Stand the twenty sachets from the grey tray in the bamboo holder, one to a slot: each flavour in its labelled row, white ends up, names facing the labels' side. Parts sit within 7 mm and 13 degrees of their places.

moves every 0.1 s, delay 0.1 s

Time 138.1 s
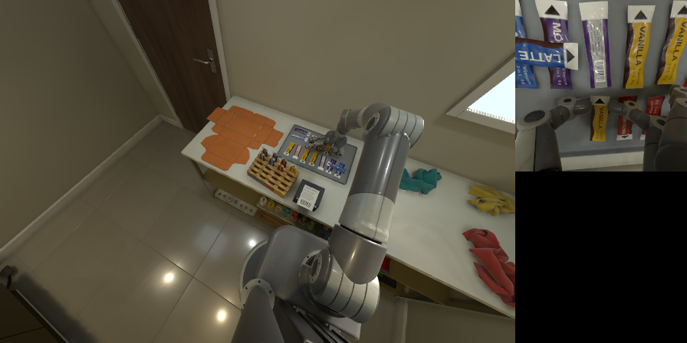C560 R605711405494600504415493553023t500474658i530615665m500520660r470618663e585581328

R497474497r500499500
R493465494502506499500
R488458490505516499500r500497502
R485458487507526500500r500496503
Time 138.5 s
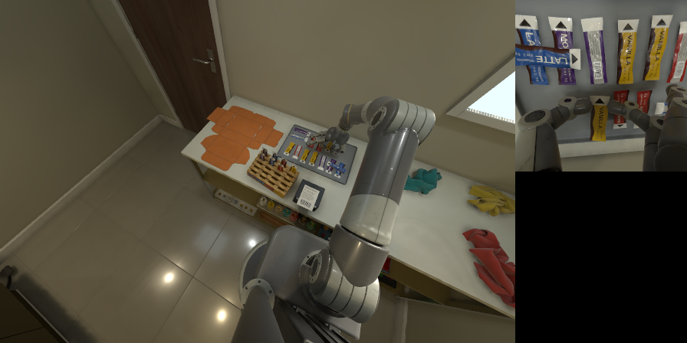C560 R602699403496600507419493559023t500474658i530613666m500520660r470616664e581567322

R485464486509532501500
R485471486510535502500
R485475486510536503500
R484478486510535504500
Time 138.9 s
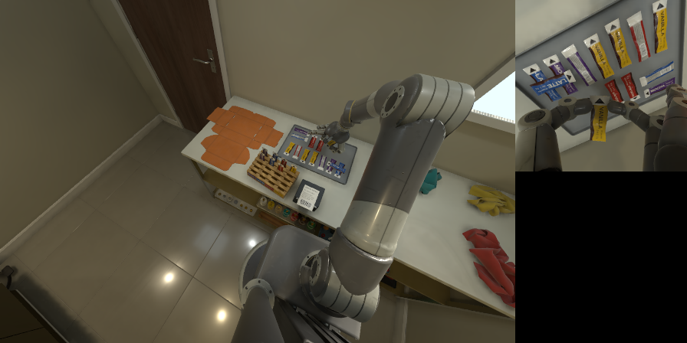C560 R596683397501597522458480588023t500474658i530613666m500520660r470613666e570548311

R483480486511534505500
R483481485512534506500
R482482483512533507500
R480483483512532507500
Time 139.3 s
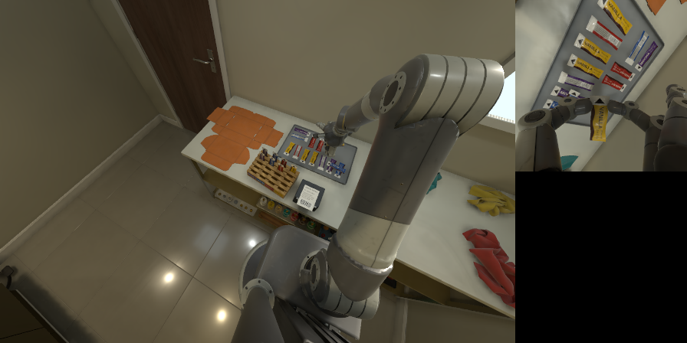C560 R589674391509592537510462592023t500474658i530613666m500520660r470613666e558537301

R479485483513532507500
R479488483513530508500
R480489483513528508500
R480490483513527508500
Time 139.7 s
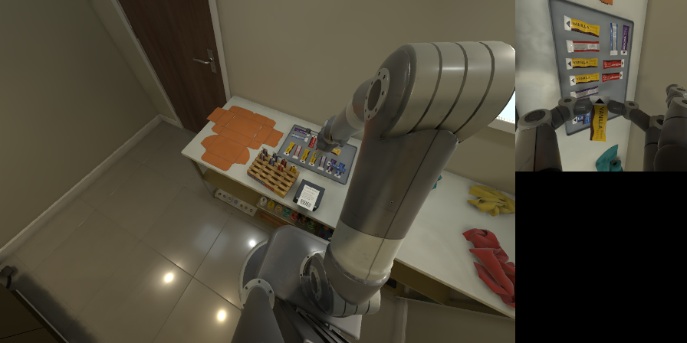C560 R580668384519585549555449567023t500474658i530613666m500520660r470613666e544530292

R476490482514528509500e472493481
R475491480516529509500e477493480
R474491477518529509500
R471492476520528509500
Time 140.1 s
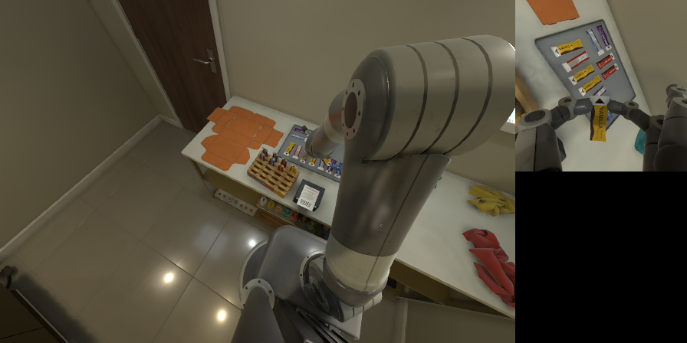C560 R569663376532576557583448523023t500474658i530613666m500520660r470613666e534527282

R469493475521526507500
R468494475522524505500
R468496476523519501500
R469497477524513497500e447520508
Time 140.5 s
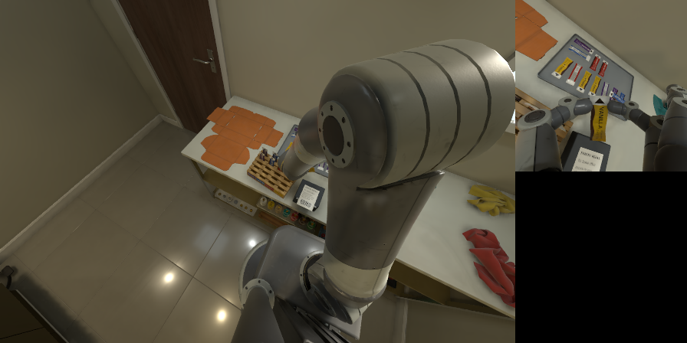C560 R558659366546562563588457478023t500474658i530613666m500520660r470613666e527527279

R469499477525509495500e436529509
R469501477526505494500e433539512
R470504477526501494500e433548513
R470509477524497496500e432554503
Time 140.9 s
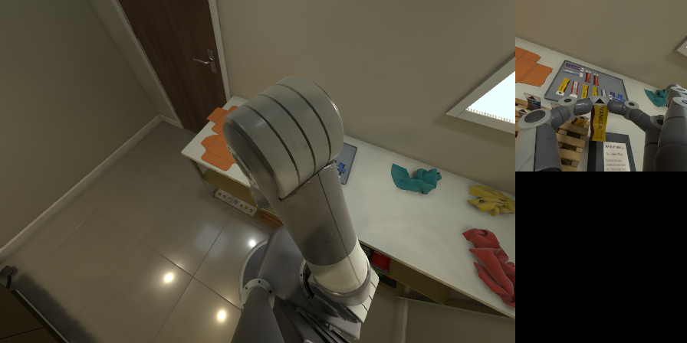C560 R544657354560528575579468448023t500474658i530613666m500520660r470613666e496543284

R471514479521496498500
R484521495516499499500
R503526515510503500500
R514523524505503501500
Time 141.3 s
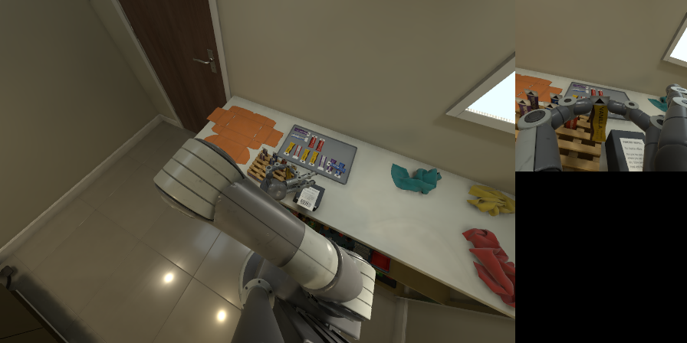C560 R535662349558505581580480444023t500474658i530613666m500520660r470613666e476561283

R514514520502502501500
R508507510
R503503504
hold
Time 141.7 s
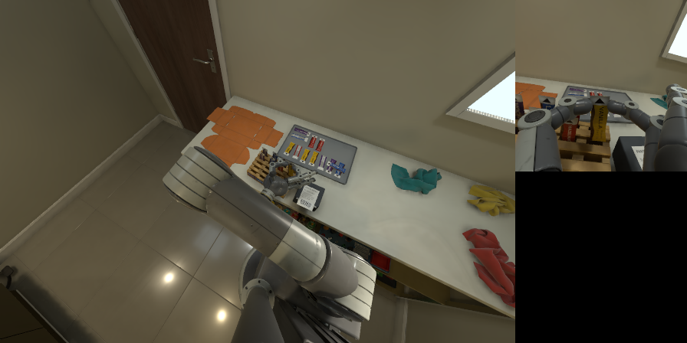C560 R540669356561501579578484440023t500474658i530613666m500520660r470613666e472573290

hold
R500500499
hold
hold
R500503501
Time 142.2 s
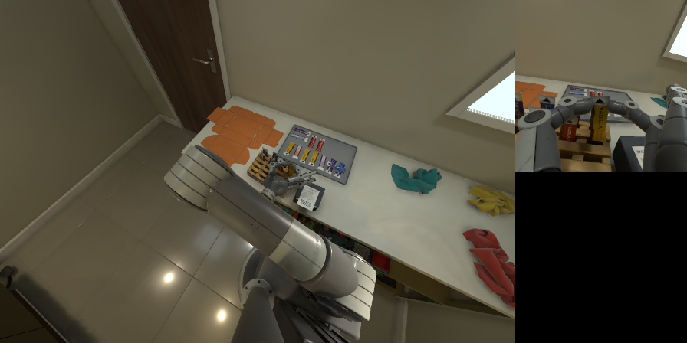C560 R540669356561502579578484440023t500474658i530613666m500520660r470613666e473573290

R500507502500499500500
R498508503e499509505
R496507504
R499507501502500503500
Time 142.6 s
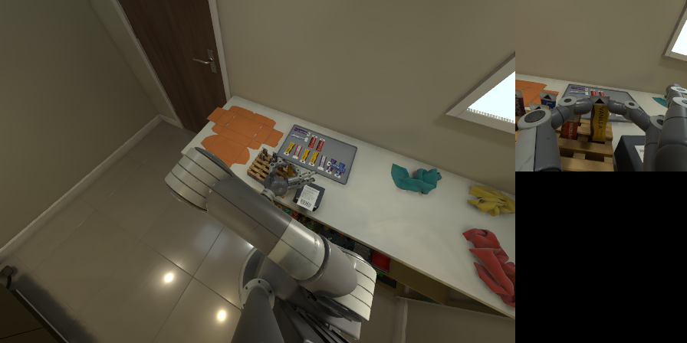C560 R539671358560502580579484441023t500474658i530613666m500520660r470613666e472576292

R504508496504500506500
R507511493505500507500
R508514493506500507500
R506515495504500505500
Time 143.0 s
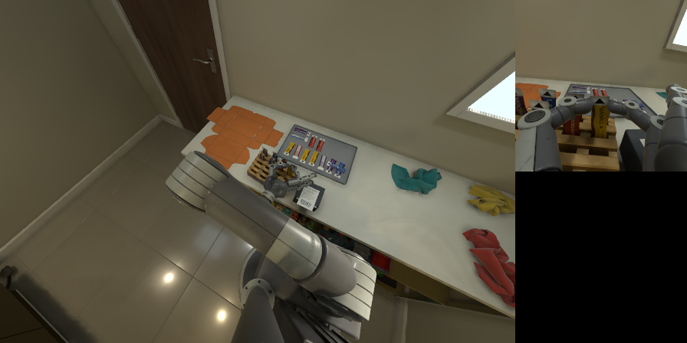C560 R540675356560502580580493440023t500474658i530613666m500520660r470613666e470580291

R503513497502500503500
R501507499
hold
hold
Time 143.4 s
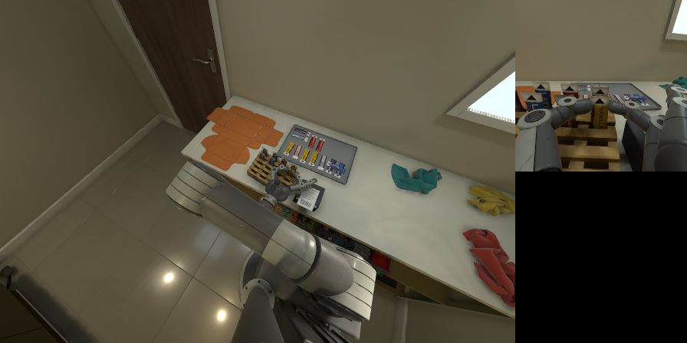C560 R542680355560501580580500440023t500474658i530613666m500520660r470613666e467587291

hold
R500500499t500501499m500499500
R499500498t500500501m500499500
R497497496t500498500m500502500
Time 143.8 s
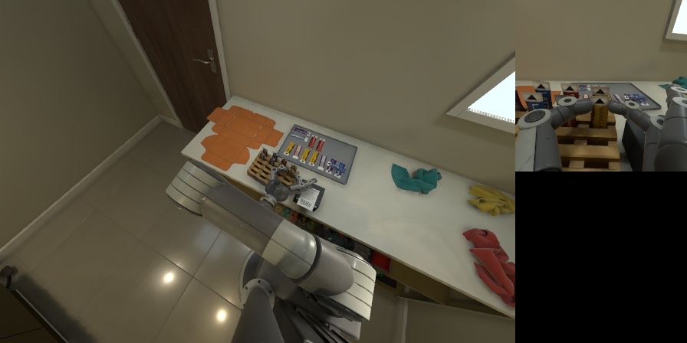C560 R542680355560501580580499440023t500474658i530613666m500520660r470613666e467587291

R495493495t500497500m500503500
R495483496t500495500m500505500e505479495
R496473502500501501500t500496500i500505496m500506500r500505496e513467497
R501472519498503506500t500498500i500508494m500505500r500508494e529453508
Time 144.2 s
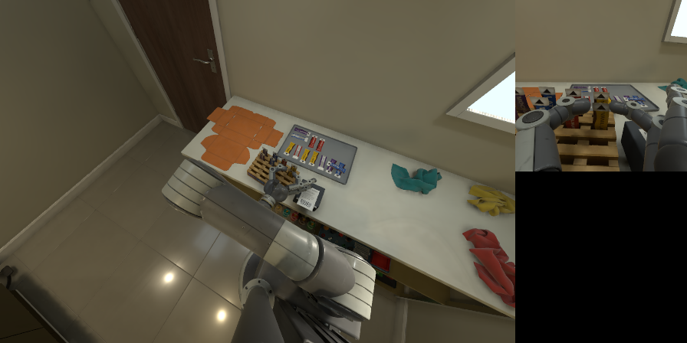C560 R539673354560502580580500440032t500470658i530614666m500525660r470614666e469578289

R506476536495504511500i500509493r500509493e546444518
R510484542489503515500i500506495r500507495e553441512
R510492539483501517500i500504497r500504496e552444499
R509496536479497516500e556449497
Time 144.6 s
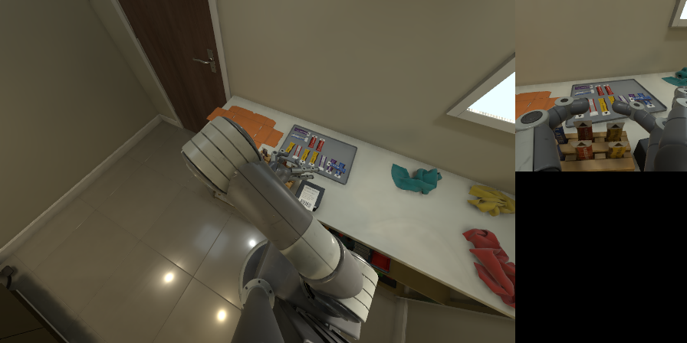C560 R543667368562522575576506435035t500469658i530622659m500528660r470623659e485559293

R509499537478493515500i500501499r500502499
R511501539478490514500i500501499
R511502538478486511500
R509503537479482508500i500503497
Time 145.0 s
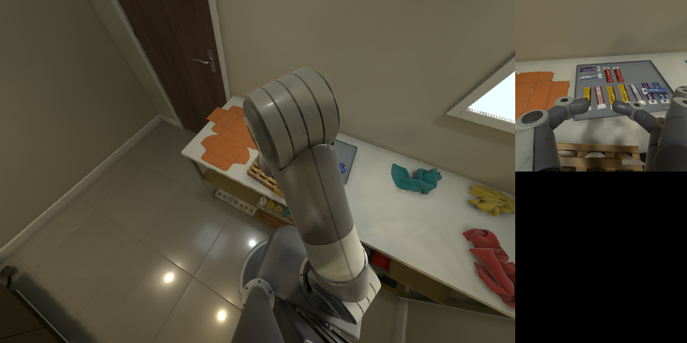C560 R547668387543561567583502445035t500469658i530623659m500528660r470625657e515538294

R509505535480479506500
R509506534482477504500
R509507533483476501500
R508509533483474499500
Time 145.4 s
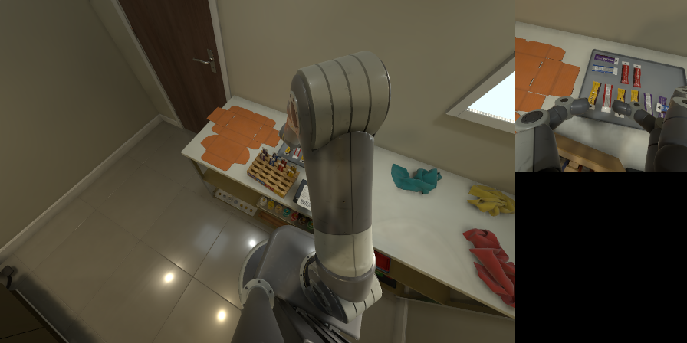C560 R551670402519580557597494475035t500469658i530622659m500528660r470625657e524539301

R506512534484471498500
R510513533484469497500
R511515533484468496500
R507517532485468496500
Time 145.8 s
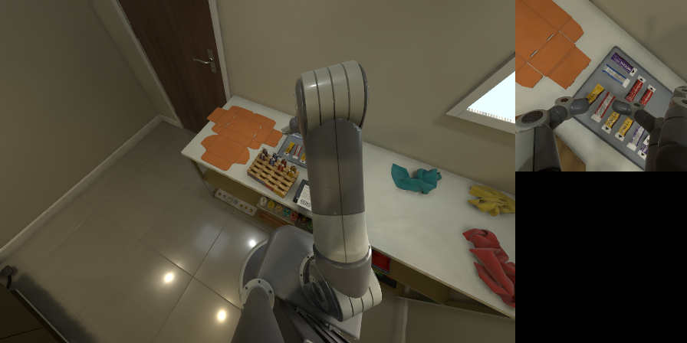C560 R554676417501592540596489524035t500469658i530622659m500528660r470625657e531551316

R506519530486469496500
R507520527488470496500
R506520523489472497500
R504519521491475497500
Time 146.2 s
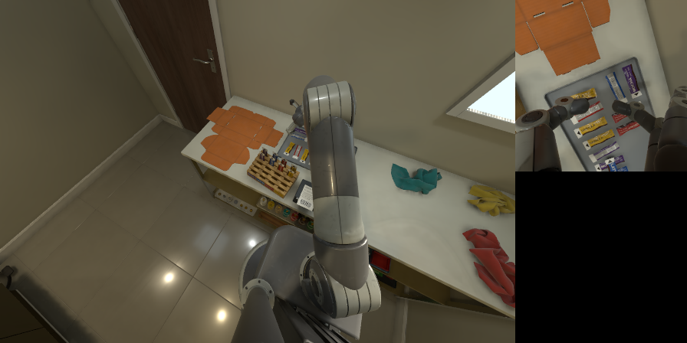C560 R558685428493598518574493567035t500469658i530622659m500528660r470625657e541571331

R503520521493478497500
R503521519494480497500
R503525518496483497500
R503528517498488498500
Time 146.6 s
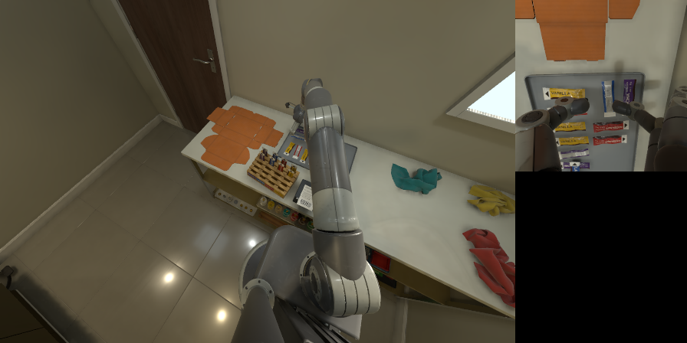C560 R559695436494600506549498587035t500469658i530622659m500528660r470625657e547595340

R502527512500493499500
R501524508501497499500
R500514504
R500505502
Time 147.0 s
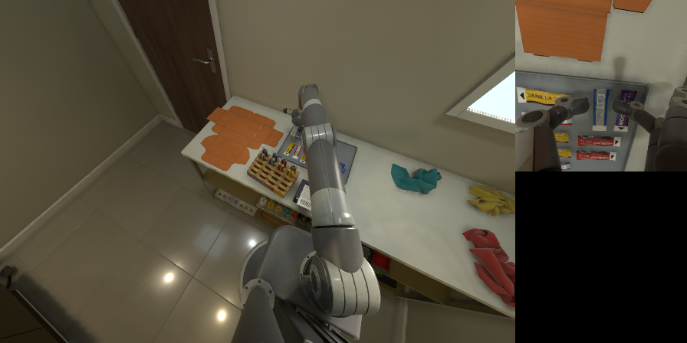C560 R560705440495600504543498590035t500469658i530622659m500528660r470625657e550609342

hold
hold
hold
R500507501500500501500
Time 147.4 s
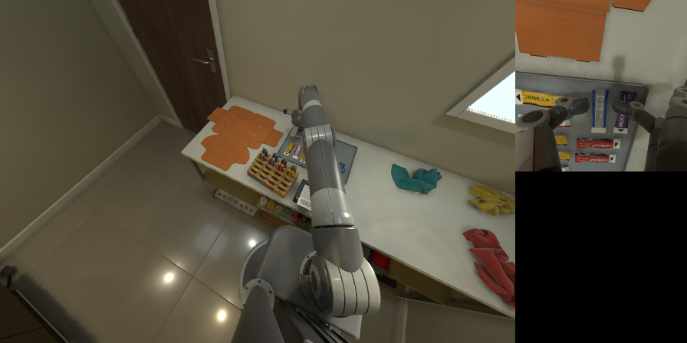C560 R560705440495600505543498590035t500469658i530622659m500528660r470625657e550610342

R501514502
R502517501
R501514500
R500507500
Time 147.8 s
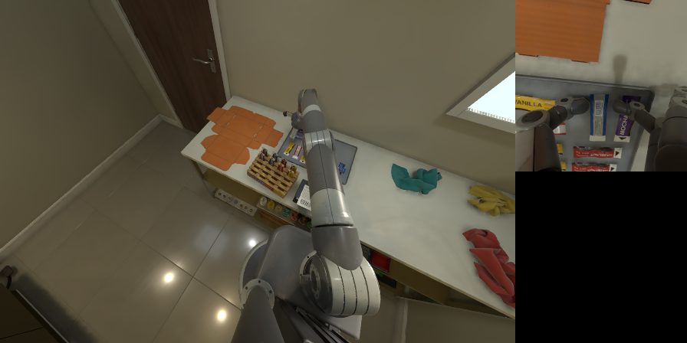C560 R560711440495600505543498590035t500469658i530622659m500528660r470624657e552617342

hold
hold
hold
R500501500t500505500i500502498m500495500
hold
